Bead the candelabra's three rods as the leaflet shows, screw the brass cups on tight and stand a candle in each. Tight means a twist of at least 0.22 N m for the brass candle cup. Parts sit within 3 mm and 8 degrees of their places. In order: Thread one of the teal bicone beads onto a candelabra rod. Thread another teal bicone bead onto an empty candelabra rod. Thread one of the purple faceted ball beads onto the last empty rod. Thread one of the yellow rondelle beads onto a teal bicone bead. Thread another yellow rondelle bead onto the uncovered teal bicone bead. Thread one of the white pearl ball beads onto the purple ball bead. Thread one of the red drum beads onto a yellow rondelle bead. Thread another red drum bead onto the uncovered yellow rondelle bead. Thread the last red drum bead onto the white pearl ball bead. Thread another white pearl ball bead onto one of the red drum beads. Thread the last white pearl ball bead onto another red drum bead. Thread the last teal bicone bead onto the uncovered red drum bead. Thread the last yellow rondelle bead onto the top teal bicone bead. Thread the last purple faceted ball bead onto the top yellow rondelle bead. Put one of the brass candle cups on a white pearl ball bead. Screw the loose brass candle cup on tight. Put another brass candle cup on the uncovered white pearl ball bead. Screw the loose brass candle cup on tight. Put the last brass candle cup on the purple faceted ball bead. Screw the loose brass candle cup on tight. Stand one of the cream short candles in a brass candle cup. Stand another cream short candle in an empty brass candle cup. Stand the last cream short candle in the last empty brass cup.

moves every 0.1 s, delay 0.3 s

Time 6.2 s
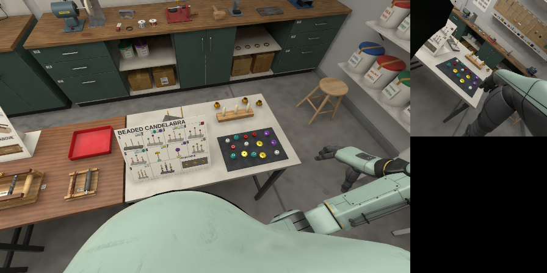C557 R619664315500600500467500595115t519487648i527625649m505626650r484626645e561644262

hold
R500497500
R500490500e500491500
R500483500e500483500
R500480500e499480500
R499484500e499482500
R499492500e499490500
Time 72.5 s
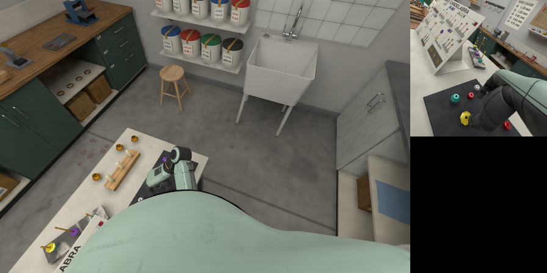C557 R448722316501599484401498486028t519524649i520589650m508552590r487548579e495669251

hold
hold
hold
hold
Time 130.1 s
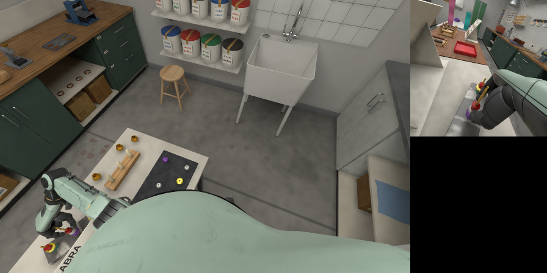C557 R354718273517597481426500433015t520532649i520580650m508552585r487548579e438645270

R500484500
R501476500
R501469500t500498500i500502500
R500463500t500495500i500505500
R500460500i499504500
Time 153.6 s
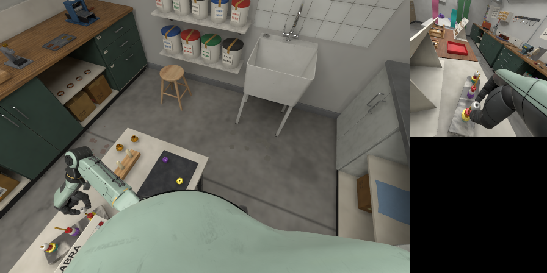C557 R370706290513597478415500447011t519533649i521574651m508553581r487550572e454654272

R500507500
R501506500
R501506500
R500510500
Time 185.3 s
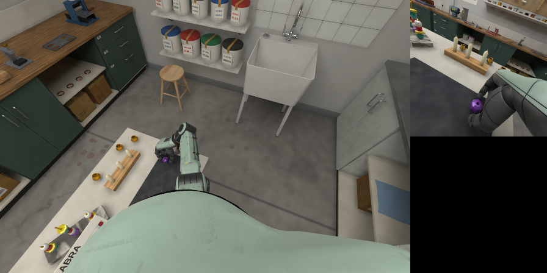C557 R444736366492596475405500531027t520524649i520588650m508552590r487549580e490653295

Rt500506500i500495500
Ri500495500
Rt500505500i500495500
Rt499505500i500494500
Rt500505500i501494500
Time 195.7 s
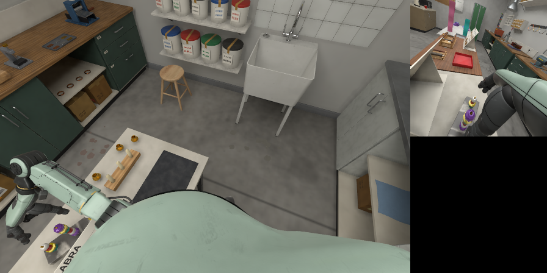C557 R354687273517597480426500433115t519487647i530624650m508623650r487548580e439646270

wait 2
R500499503500501500500t500509501i501498500m500496500
R499498506500503500500t500512501i501494499m500492500
R497501512501506501500t500513501i500493499m500490500
R495505518502509501500t500511500i500493498m500490500
R494511527502511501500t500511500i500493499m500490500
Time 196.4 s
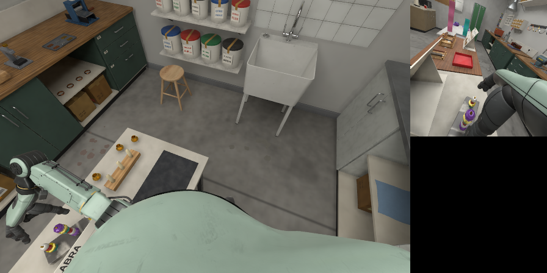C557 R354687274517597480425500434110t520492648i531619651m508623650r487548580e439646271

R494516535502513501500t500511500i500491500m500489500
R496519541502515502500t500511500i500490500m500489500
R497521544503516502500t500511500i500490500m500489500
R500522545504516502500t500510500i500490500m500489500
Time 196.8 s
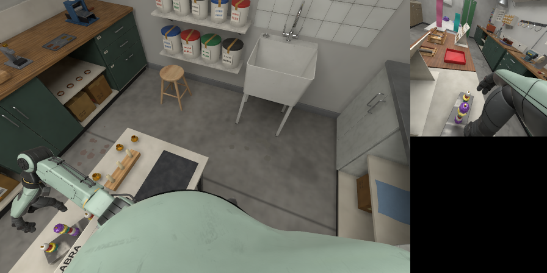C557 R352689282514597480417500444086t520505649i531610650m508612650r487548580e440646273

R502521545504516502500t500509500i500490500m500489500
R505521544505515502500t500506500i500489500m500490500
R507521544505515501500t500501500i500499500m500499500r500500499
R509521543506516501500t500497500i500501500m500500501r499500500
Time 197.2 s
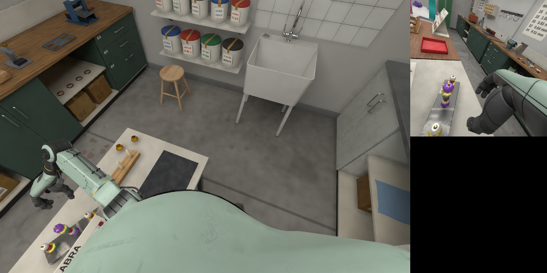C557 R350698301507598481406500465059t520519649i531597650m508597650r487548580e443646278

R511520543506517501500t500501500i500498500m500497500
R514520541506516501500t500502500i500498500m500498500
R515519537507515500500t500505499i500497500m500498499r500500497
R514517530507514500500t500502500m500499500r501500500
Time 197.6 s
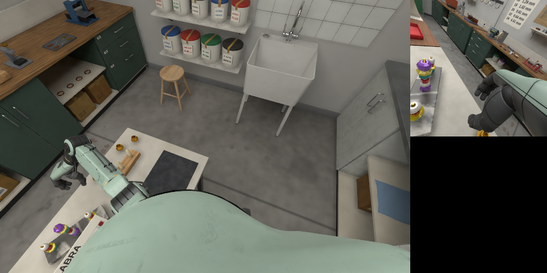C557 R353708321502599486401500488049t520523649i531591650m508591650r487548579e447646282

R512515523506512500500i500500501
R510513516505510499500t500503500i500499500m500497500r500500499
R507511510504507499500t500499500i500499500m500499500r500500501
R504509505503504500500t500499500
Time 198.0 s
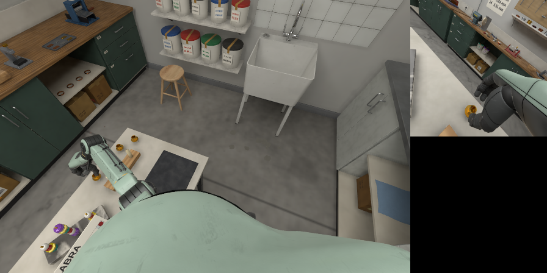C557 R359716337500600494401500511042t520526648i531588650m508588650r486548578e451648283

R502507502i500499500m500501500
R501504501
hold
hold
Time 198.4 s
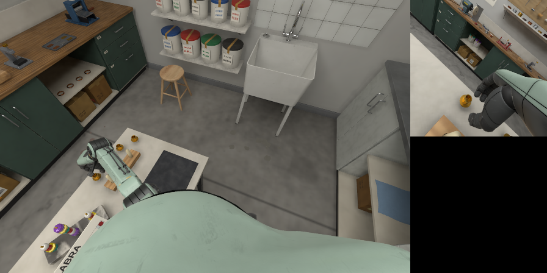C557 R362721343500600499403500522041t520526648i531587650m508586650r487548579e454650282

R500500499
hold
hold
hold
R495501498
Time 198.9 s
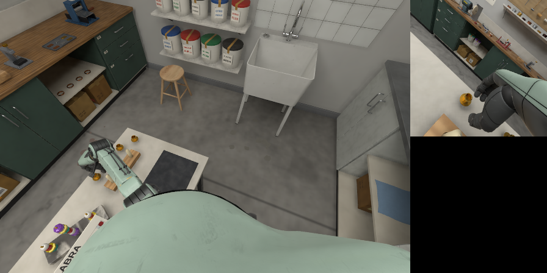C557 R362722343500600500403500523042t520526648i531586650m508587650r487548580e454650282

R489502496
R485505494
R483508493
R487512494
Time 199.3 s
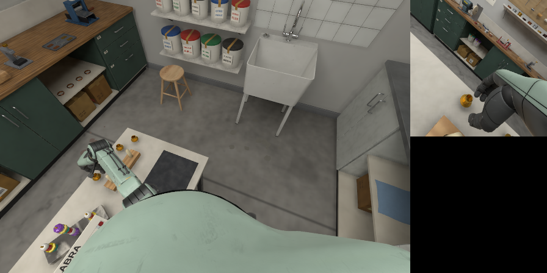C557 R361723342500600500403500523042t520526648i531586650m508587650r487548580e453649282

R492514497
R497516498
R499515499
R500511500
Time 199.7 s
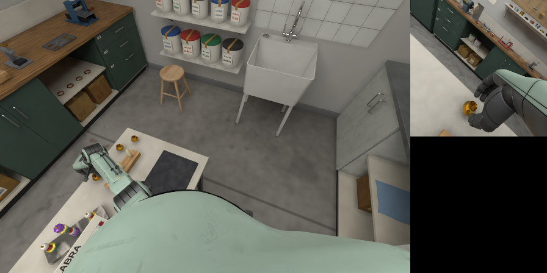C557 R354728340500600500403500523042t520526648i531586650m508587650r487548580e447645284

R500507500
hold
hold
R501500500t500501500i500498500m500498500
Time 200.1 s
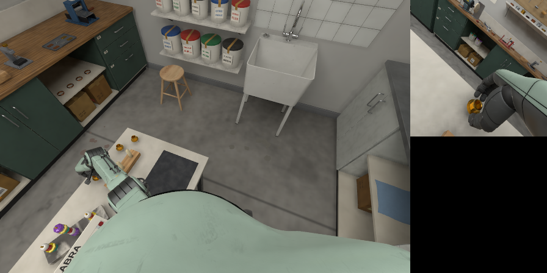C557 R354733340500600500403500523042t520526648i531586650m508587650r487548580e444642286

Rt500504500i500495500m500495500
hold
Rt500504500i500495500m500495500
Rt500504500i500495500m500495500
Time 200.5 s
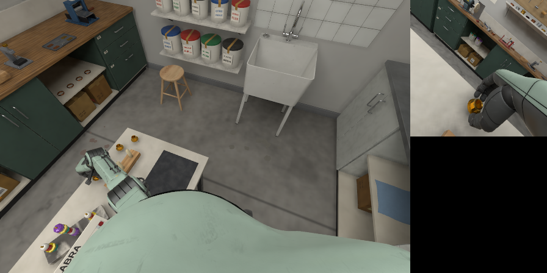C557 R354734340500600500403500523038t520527648i531584650m508584650r487548580e444642286

Ri500495500m500495500
Rt500504500i500495500m500495500
Rt499504500i500495500m500495500
Rt499499500i500495500m500501500
